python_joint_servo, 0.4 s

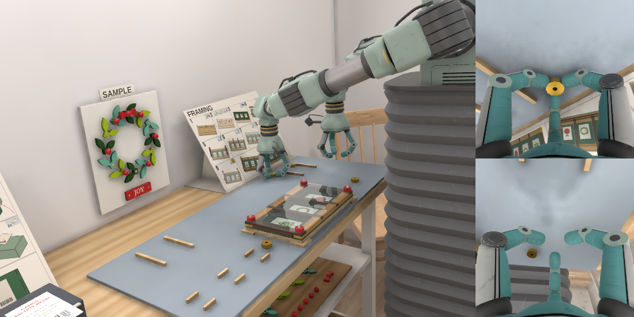R joints 78 23 -104 111 -134 92 -2, 408 -60 72, 0 0 -100, -40 -91 0, 32, tips 0 -24 132, 21 12 132, -20 12 132. L joints 67 4 -84 47 -138 93 95, 597 43 10, 0 1 -100, 20 98 1, 22, tips 0 20 132, 16 -9 133, -17 -9 133. Torso joints 433. Base. Camera -157 1192 492, 59 -76 -28, -80 -59 -9
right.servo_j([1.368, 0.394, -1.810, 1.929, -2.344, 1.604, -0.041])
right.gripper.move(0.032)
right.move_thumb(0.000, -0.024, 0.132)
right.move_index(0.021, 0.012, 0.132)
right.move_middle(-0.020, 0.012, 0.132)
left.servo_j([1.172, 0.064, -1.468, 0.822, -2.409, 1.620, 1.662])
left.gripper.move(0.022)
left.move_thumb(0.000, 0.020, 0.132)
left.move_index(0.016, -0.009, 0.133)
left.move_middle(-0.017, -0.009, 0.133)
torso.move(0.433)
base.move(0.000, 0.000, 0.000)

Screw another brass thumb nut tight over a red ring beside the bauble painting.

right.servo_j([1.369, 0.394, -1.810, 1.930, -2.345, 1.605, -0.040])
right.move_middle(-0.021, 0.012, 0.132)
left.servo_j([1.226, 0.162, -1.471, 1.019, -2.416, 1.717, 1.769])
left.gripper.move(0.006)
left.move_thumb(0.000, 0.018, 0.131)
left.move_index(0.011, -0.007, 0.129)
left.move_middle(-0.012, -0.007, 0.129)
